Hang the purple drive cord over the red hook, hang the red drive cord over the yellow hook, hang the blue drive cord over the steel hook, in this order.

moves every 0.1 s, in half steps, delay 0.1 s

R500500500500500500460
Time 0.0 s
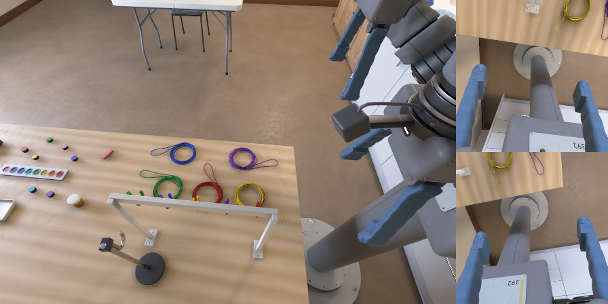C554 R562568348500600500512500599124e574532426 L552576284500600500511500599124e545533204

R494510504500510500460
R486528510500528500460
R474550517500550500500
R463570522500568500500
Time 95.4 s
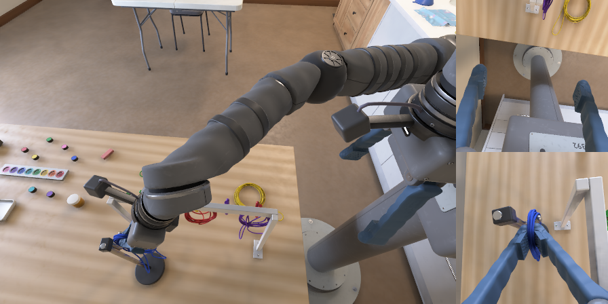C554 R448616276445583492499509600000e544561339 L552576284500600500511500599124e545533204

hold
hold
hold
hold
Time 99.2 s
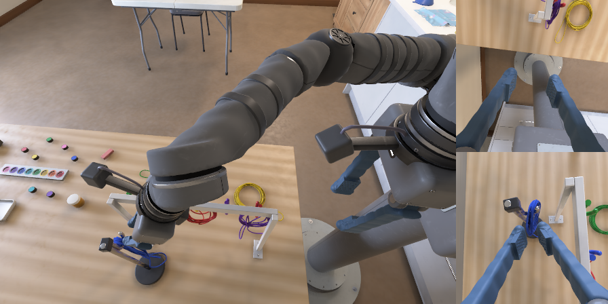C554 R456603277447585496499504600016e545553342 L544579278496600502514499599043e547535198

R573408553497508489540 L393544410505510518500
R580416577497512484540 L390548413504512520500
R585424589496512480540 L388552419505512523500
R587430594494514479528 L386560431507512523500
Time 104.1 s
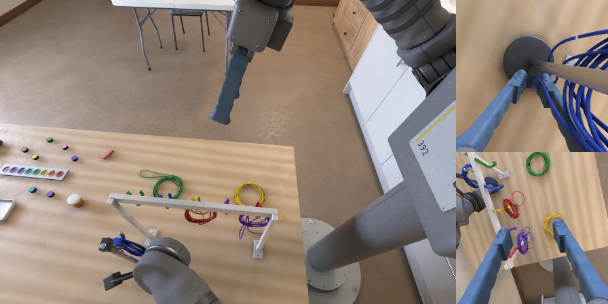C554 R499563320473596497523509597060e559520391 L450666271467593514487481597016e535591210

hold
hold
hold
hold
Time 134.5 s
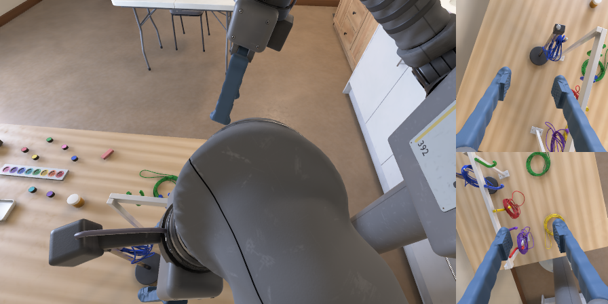C554 R499563320473596497523509597060e559520391 L474585260453588498495500600060e547544192

hold
hold
hold
hold
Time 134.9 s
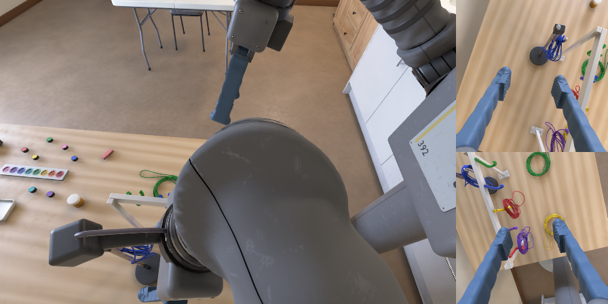C554 R499563320473596497523509597060e559520391 L474585260453588498495500600060e547544192

done
